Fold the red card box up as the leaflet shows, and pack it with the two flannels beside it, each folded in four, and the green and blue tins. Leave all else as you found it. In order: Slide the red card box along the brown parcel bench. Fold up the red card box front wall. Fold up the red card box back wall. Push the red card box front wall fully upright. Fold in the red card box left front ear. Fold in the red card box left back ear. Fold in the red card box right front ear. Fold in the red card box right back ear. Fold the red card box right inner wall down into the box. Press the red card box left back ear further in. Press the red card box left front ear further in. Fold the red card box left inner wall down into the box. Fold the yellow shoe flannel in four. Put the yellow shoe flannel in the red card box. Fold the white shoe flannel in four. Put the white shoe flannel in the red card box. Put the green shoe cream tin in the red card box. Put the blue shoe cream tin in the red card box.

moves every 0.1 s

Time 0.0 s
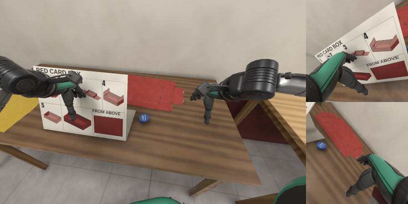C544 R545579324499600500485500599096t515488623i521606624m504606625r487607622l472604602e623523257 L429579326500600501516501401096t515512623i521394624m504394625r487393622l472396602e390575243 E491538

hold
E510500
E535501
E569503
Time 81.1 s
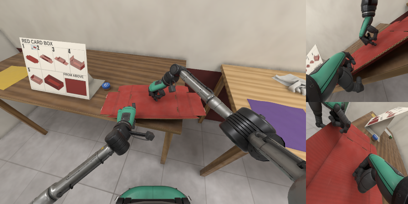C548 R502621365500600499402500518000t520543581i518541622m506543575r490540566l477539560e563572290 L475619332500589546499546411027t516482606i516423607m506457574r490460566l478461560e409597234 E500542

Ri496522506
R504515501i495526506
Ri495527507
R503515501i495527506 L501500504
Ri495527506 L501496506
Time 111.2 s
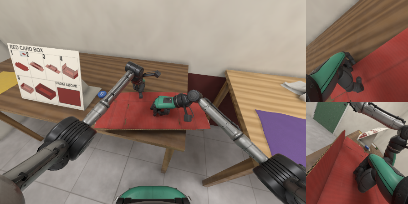C548 R502621338467594506408466519000t521544580i517550625m506543575r490540566l477539560e585589263 L482621374499598479500479402027t516482607i516424608m506457574r490460566l478461560e442577286 E500542

Ri497512502 L500496499i501511496
L499496501i500499500
L499498501i499494502
L499499500i499493502
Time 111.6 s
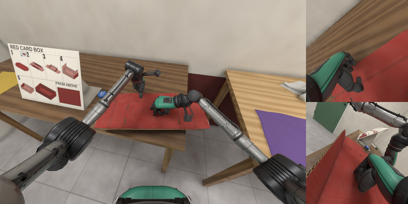C548 R502621339467594507408466519000t521544580i517552626m506543575r490540566l477539560e584589263 L482619373499598479500479402026t516482607i517427607m506457574r490460566l478461560e441578286 E500542

R499516500 L499501500
Ri498510501
hold
hold
R500505500i498509501 L500501503501500500500
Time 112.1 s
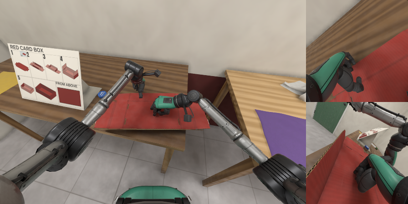C548 R503621339467594507408467519000t521544580i516552626m506543575r490540566l477539560e584589263 L482619373499598479500479402027t516482607i516424607m506457574r490460566l478461560e441578286 E500542

R501495500 L499500505
R504492500 L498500506501500500500
R511493500i500501500 L499498506
R523496500i501494499 L499498505502500500500
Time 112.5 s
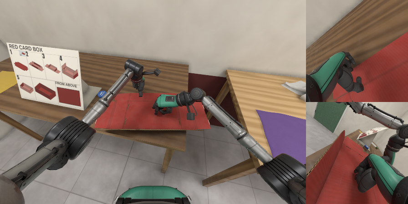C548 R506618338469595506407468519000t521544580i516554626m506543575r490540566l477539560e587588262 L482619375499598481500481402027t516482607i516424607m506457574r490460566l478461560e442577286 E500542

R535497502i501493498 L499498505503500500500
R544498503 L499499506
R550499504 L499499507502500500500
R553500504 L499499507502500499500
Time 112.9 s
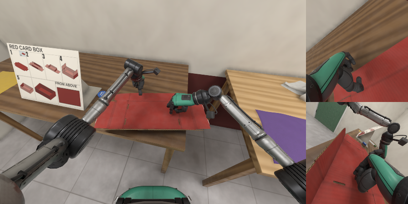C548 R526618339469595507407468519000t521544580i517548625m506543575r490540566l477539560e595585258 L481618378499599484500484401027t516482607i516424607m506457574r490460566l478461560e442576287 E500542

R552500504499500499500 L498499507502500500500
R548500504498499496500 L498498507503500500500
R543500504498499493500 L498498507
R539500504498499492500 L498499506502500500500
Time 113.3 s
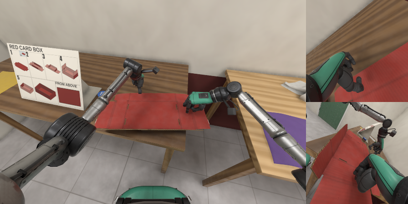C548 R546618341475597505405474518000t521544580i517548625m506543575r490540566l477539560e601580257 L481617381500599487499487401027t516482607i516424607m506457574r490460566l478461560e442575287 E500542

R537501503498499492500 L499499506502500500500
R535502503498500493500 L499499505502500500500
R533502503499500493500 L499498505502500500500
R529502503499499494500 L498499505502500500500
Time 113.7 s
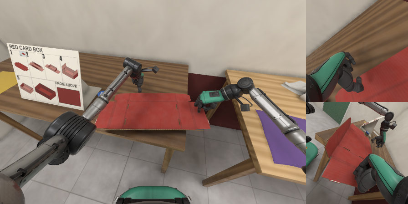C548 R562619342485599502403484518000t521544580i517548625m506543575r490540566l477539560e605576258 L480617384500600490499490400027t516482607i516424607m506457574r490460566l478461560e442574288 E500542

R524501502499499495500 L499499504
R514501501499500497500
L500500501
R500500500
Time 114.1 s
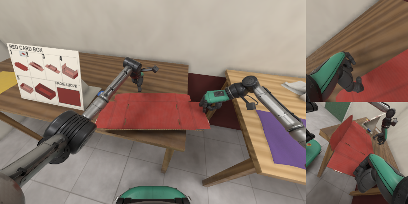C548 R567619343488599501402488518000t521544580i517548625m506543575r490540566l477539560e606574259 L480617385500600491499491400027t516482607i516424607m506457574r490460566l478461560e443574288 E500542

hold
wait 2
L500499498
L500499497
L500499498
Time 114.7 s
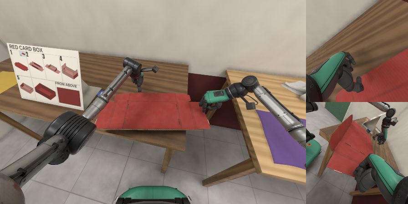C548 R567619343488599501402488518000t521544580i517548625m506543575r490540566l477539560e606574259 L480617384500600491499491400027t516482607i516424607m506457574r490460566l478461560e442574288 E500542

hold
hold
Lt501500500i500499501
Lt517492503i499489505m500500508r500500501
Lt541473500i501465507m498486534r500501517l501502506
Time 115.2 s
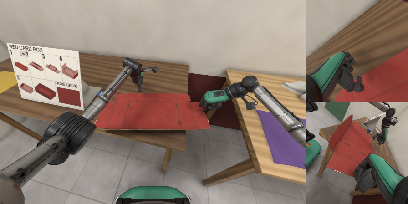C548 R567619343488599501402488518000t521544580i517548625m506543575r490540566l477539560e606574259 L480616384500600491499491400027t521481608i516421609m506457576r490460567l478461560e442574288 E500542

Lt549453489i504450499m497441550r496472548l497492530
Lt534440474i508453488m498399521r493420544l487454543
Lt504441466i508473487m500412494r493402512l477423520
Lt486459475i507488491m501454480l484429493
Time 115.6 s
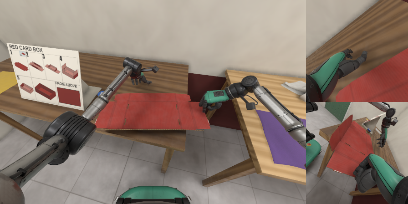C548 R567619343488599501402488518000t521544580i517548625m506543575r490540566l477539560e606574259 L480617384500600491499491400039t572417586i523364604m503363616r483387618l464417605e442574288 E500542

Lt489480486i504495495r500478488l492467486
Lt495494496i501507504m501502501r500495496l501492494
Lt501502502i498531513m501522511r501510505l503504503
Lt501504504i497548508m501546511r503532510l506519509
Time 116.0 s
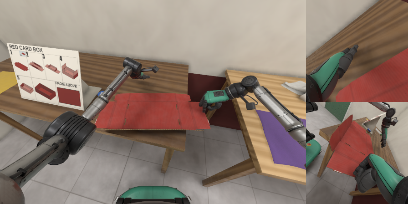C548 R567619343488599501402488518000t521544580i517548625m506543575r490540566l477539560e606574259 L480616384500600491499491400017t561398573i525373608m505360613r483365606l460383591e442574288 E500542

Lt501505506i498545497m500549502r503549504l507536506
Lt504505504i499526493m500536494r503540496l506538498
Lr501525491l504527492
Lt502502501i500504498m500507496
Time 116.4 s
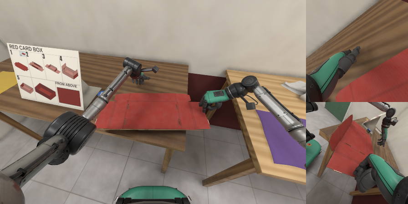C548 R567619343488599501402488518000t521544580i517548625m506543575r490540566l477539560e606574259 L480616384500600491499491400000t564404579i523418606m505413614r487418608l467427594e442574288 E500542

Li500502499m500503497r500504498
hold
R499501500 L500501498
R497502500 L500502496
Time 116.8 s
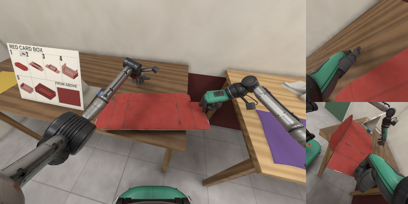C548 R567619343488599501402488518000t521544580i517548625m506543575r490540566l477539560e606574259 L480617384500600491499491400000t564404580i523420605m505416611r487421606l468431591e442574288 E500542

R496503500 L500503495499500500500
R496504500 L500503495
R497504500 L500503495499500500500
R498504500i500501500 L500504494499500500500
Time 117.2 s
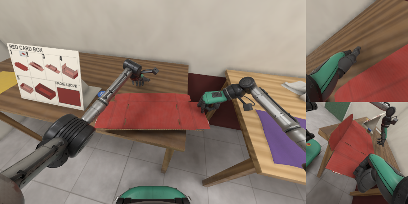C548 R565621343488599501402488518000t521544580i517548624m506543575r490540566l477539560e605575259 L480618382500599490499490401000t564404580i523420605m505416611r487421606l468431591e441576287 E500542

R499505499 L500504493
R499505499i500502501 L500504493499500500500
R499505500i499504502 L500504494498500500500
R500506500i499502501 L500504495
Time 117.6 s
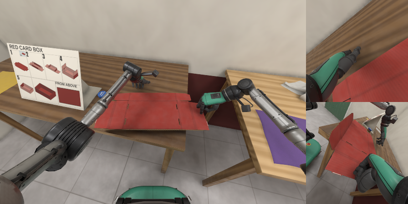C548 R565623343488599501402488518000t521544580i517549625m506543575r490540566l477539560e604576259 L480620379500599488499488401000t564404580i523420605m505416611r487421606l468431591e441578285 E500542

R500506500i500498499 L500504495499500500500
R500505500 L500503494499500500500
R500504500i500497499 L500503495
R500504500i500501500 L500502496499500500500
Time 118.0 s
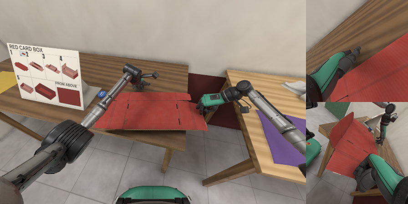C548 R565625343488599501402488518000t521544580i517547624m506543575r490540566l477539560e604576259 L480622377500599487499487401000t564404580i523420605m505416611r487421606l468431591e440579284 E500542

Ri500499500 L500501498
hold
Ri500501500
Ri500501500
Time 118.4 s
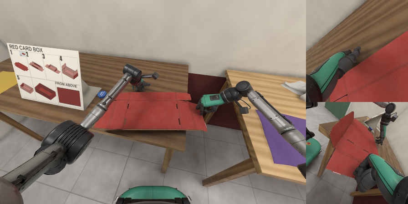C548 R565626343488599501402488518000t521544580i517546624m506543575r490540566l477539560e603577259 L480622376500599486499486401000t564404580i523420605m505416611r487421606l468431591e440579284 E500542

Ri500501500
Ri500501500
hold
R499501499i499504501
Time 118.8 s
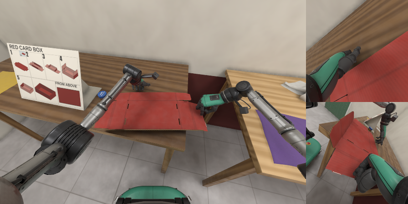C548 R565626343488599501402488518000t521543580i518544623m506543575r490540566l477539560e603577259 L480622376500599486499486401000t564404580i523420605m505416611r487421606l468431591e440579284 E500542

R498502499i499505502
R498503500i499506502
R497504500i499503501
R497504500i499504501
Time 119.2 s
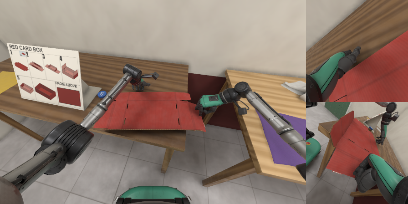C548 R564627343488599501402488518000t521544580i517546624m506543575r490540566l477539560e603577259 L480622376500599486499486401000t564404580i523420605m505416611r487421606l468431591e440579284 E500542

R497504500
R498503500
R498503500
hold
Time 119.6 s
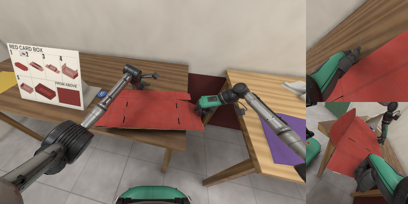C548 R563628343488599501402488518000t521544580i518546624m506543575r490540566l477539560e602578259 L480622376500599486499486401000t564404580i523420605m505416611r487421606l468431591e440579284 E500542

hold
Ri499505502
Ri499506502
Ri499507502
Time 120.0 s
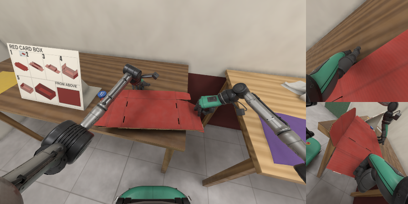C548 R563628343488599501402488518000t521544580i517548625m506543575r490540566l477539560e602578259 L480622376500599486499486401000t564404580i523420605m505416611r487421606l468431591e440579284 E500542

hold
Ri499504501
hold
R500501499 L500501500
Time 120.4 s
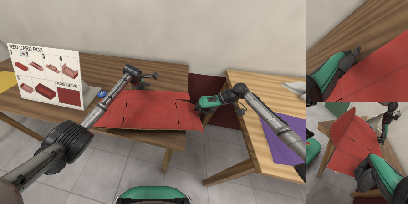C548 R563628343488599501402488518000t521544580i517549625m506543575r490540566l477539560e602578259 L480622376500599486499486401000t564404580i523420605m505416611r487421606l468431591e440579284 E500542

R500502499i499504501
R500503500 L499502500
R499503500i499503501 L499502500
R499503500 L499502499
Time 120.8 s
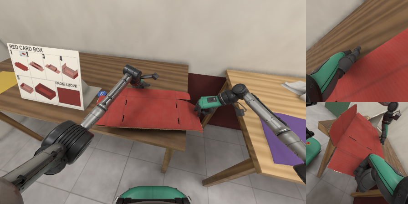C548 R563629343488599501402488518000t521544580i517549625m506543575r490540566l477539560e602578259 L480623376500599486499486401000t564404580i523420605m505416611r487421606l468431591e440580284 E500542

R500502500 L500502499
R500501500i500501500
hold
hold
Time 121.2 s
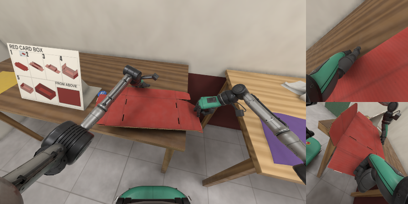C548 R563630343488599501402488518000t521544580i517549625m506543575r490540566l477539560e602578259 L480623376500599486499486401000t564404580i523420605m505416611r487421606l468431591e440580284 E500542

Ri500499500 L500500498
Ri499500500 L500500495
Ri500499500 L500500493
Ri500501500 L500499492
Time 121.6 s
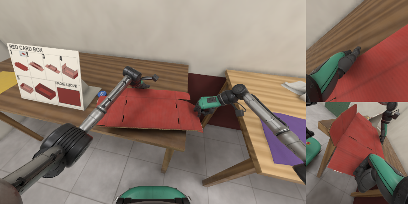C548 R563630343488599501402488518000t521544580i517546624m506543575r490540566l477539560e602578259 L480623374500599486499486401000t564404580i523420605m505416611r487421606l468431591e439581282 E500542

L500499491e492503496
Ri499504501 L500500490e490502497
Ri499504501 L499500491e490501497
L500500492e491501498
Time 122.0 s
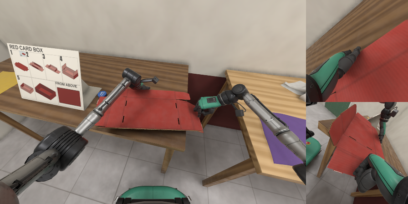C548 R563630343488599501402488518000t521544580i518546624m506543575r490540566l477539560e602578259 L480623370500599486499486401000t564404580i523420605m505416611r487421606l468431591e435582281 E500542

L500499493
L500500494
Ri499505502
L500500498
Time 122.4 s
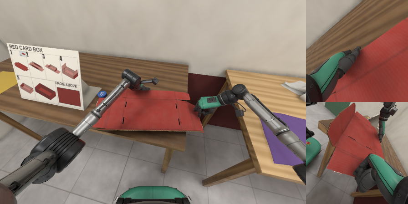C548 R563630343488599501402488518000t521544580i518545624m506543575r490540566l477539560e602578259 L480623368500599486499486401000t564404580i523420605m505416611r487421606l468431591e433583280 E500542

Ri499506502
Ri499507502
hold
Ri499506502
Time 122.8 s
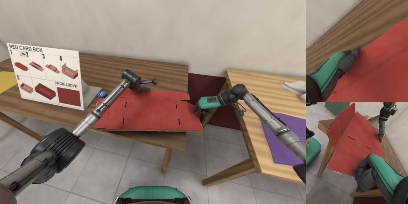C548 R563630343488599501402488518000t521544580i517547624m506543575r490540566l477539560e602578259 L480623368500599486499486401000t564404579i523420605m505416611r487421606l468431591e433583280 E500542

hold
R500497500
R500494500 Lt501500501
R500491500i499504501
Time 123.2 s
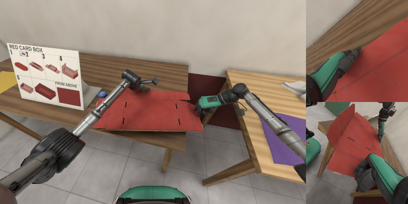C548 R563628343488599501402488518000t521544580i517550625m506543575r490540566l477539560e602578259 L480623368500599486499486401000t565404580i523420605m505416611r487421606l468431591e433583280 E500542

R501490500
R501488500 Lt499500500
R501488500i499500500 Lt500501500
R501489500i500498500 Lt500500499
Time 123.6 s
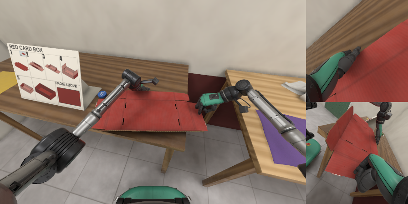C548 R563623343488599501402488518000t521544580i517552626m506543575r490540566l477539560e604577259 L480623368500599486499486401000t564405580i523420605m505416611r487421606l468431591e433583280 E500542

R501489500
R501490500i500498499e505494501
R501492500i500499500
hold
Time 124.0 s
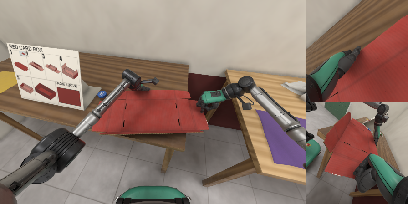C548 R564619343488599501402488518000t521544580i517547624m506543575r490540566l477539560e605574259 L480623368500599486499486401000t565404579i523420605m505416611r487421606l468431591e433583280 E500542

hold
hold
Ll503491500
Ll503489501
Ll503499503
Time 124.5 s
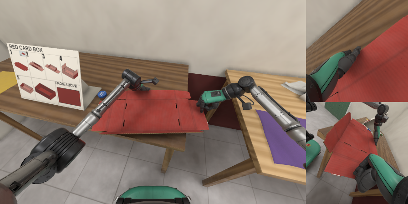C548 R564619343488599501402488518000t521544580i517548624m506543575r490540566l477539560e605574259 L480623368500599486499486401000t565404579i523420605m505416611r487421606l470424592e433583280 E500542

Ll501504503
Ll501504504
Ll501505503
Ll501505503
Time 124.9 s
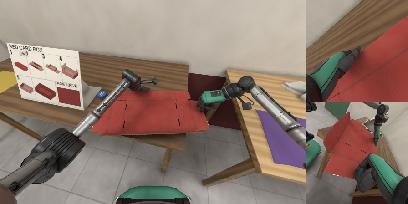C548 R564619343488599501402488518000t521544580i517548624m506543575r490540566l477539560e605574259 L480623368500599486499486401000t565404579i523420605m505416611r487421606l472428597e433583280 E500542

Ll500505503
Ll499505503
Ll499505503
Ll499506502
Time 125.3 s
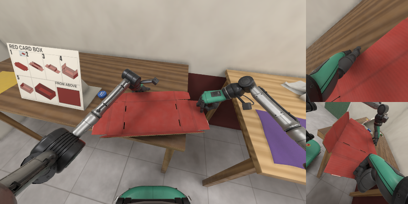C548 R564619343488599501402488518000t521544580i517548624m506543575r490540566l477539560e605574259 L480623368500599486499486401000t565404579i523420605m505416611r487421606l471433600e433583280 E500542

Ll499504502
Ll500499502
R492495499 Ll501492502
R481490497500500501500 Ll502487501
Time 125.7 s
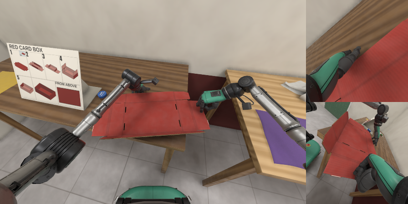C548 R562619343488599501402488518000t521544580i517548624m506543575r490540566l477539560e605574259 L480623368500599486499486401000t565404579i523420605m505416611r487421606l471434604e433583279 E500542

R473487496501500502500 L499499499l501488501
R468486495501500502500 Ll500494501
R464486494500500502500 L500500498l499500502
R461487494500500502500 Ll499504502
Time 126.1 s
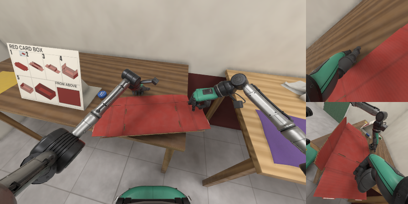C548 R551614341486599502403486518000t521544580i517548624m506543575r490540566l477539560e604576259 L480623368500599486499486401000t565404579i523420605m505416611r487421606l472423605e433583279 E500542

R458489494501500503500 L500500499l499505502
R456491494501500503500 L499499499l499503502
R456495493501500504500 L499500498
R456498493501500504500 L500500498l499499501
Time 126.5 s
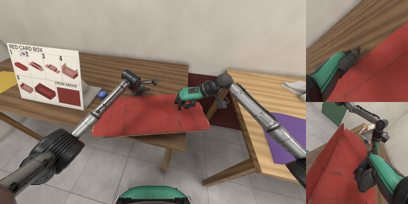C548 R530609338482598503403481518000t521544580i517548624m506543575r490540566l477539560e599579261 L480623367500599486499486401000t565404579i523420605m505416611r487421606l470428608e432584279 E500542

R456501493501500505500 Ll500498501
R458502494501500505500 L500499499l500497501
R461504493501500505500 L500499499l500497501
R463505494501500505500 L500499498l499497501
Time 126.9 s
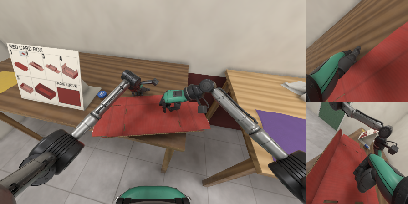C548 R514610336476597504405476518000t521544580i517548624m506543575r490540566l477539560e592584263 L480623366500599486499486401000t565404579i523420605m505416611r487421606l470425609e432584279 E500542

R467507494501500504500 Ll499496501
R472507495501500504500 L500500499l499496500
R481505497 Ll500495500
Ll500495500
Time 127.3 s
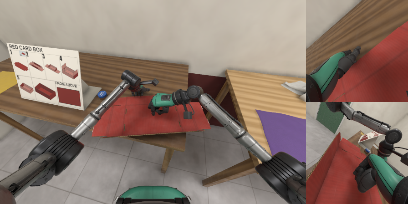C548 R500613333470595504406470517000t521544580i517548624m506543575r490540566l477539560e586588263 L480623366500599486499486401000t565404579i523420605m505415611r487421606l469419610e432584278 E500542

Ll500496500
Ll499495499
Ll499494499
R508499500500499499500
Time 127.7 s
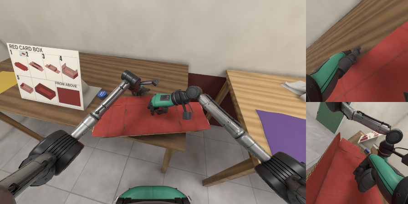C548 R499613334470595505406470517000t521544580i517548624m506543575r490540566l477539560e586588263 L480623366500599486499486401000t565404579i523420605m505415611r487421606l468411609e432584278 E500542

R519498500500498498500 L499499501500499500500l499496499
R529498501499498497500 L499498502l499497499
R534498502499498496500 L499497503500499500500
R537498503499497495500 L499498503500499500500
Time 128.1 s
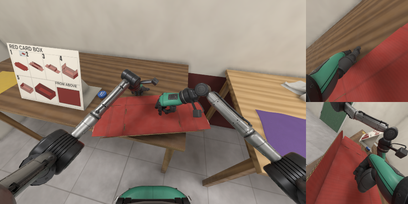C548 R511613334474597503405474515000t521544580i517548624m506543575r490540566l477539560e591585262 L479623367500599486501486401000t565404579i523420605m505415611r487421606l467407608e432584279 E500542

R540499503499497494500 L498498502500498500500
R543500503499497495500 L498498502
R544500503499498496500 L498497503500499500500
R545502504499499496500 L498497503500498500500
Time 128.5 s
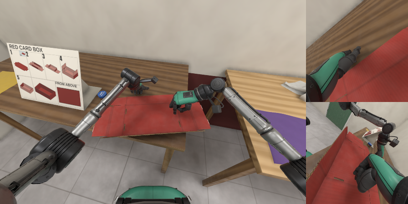C548 R529612335481598502402481511000t521544580i517548624m506543575r490540566l477539560e599581261 L479622368500599486503486401000t565404579i523420605m505415611r487421606l467407608e433583280 E500542

R545505505499499496500 L498498503
R543508505499500497500 L498498503500499500500
R542509506499500497500 L498498503500499500500
R539510506 L498498503500498500500
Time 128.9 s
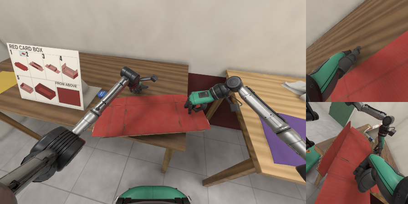C548 R548616337485599500402485511000t521544580i517548624m506543575r490540566l477539560e603577259 L478621369501599486505486401000t565404579i523420605m505415611r487421606l467407608e433582280 E500542

R536510506500500498500 L498498503
R532511505500500498500 L498498502500499500500
R528510505500500498500 L498498501
R518506503500500498500
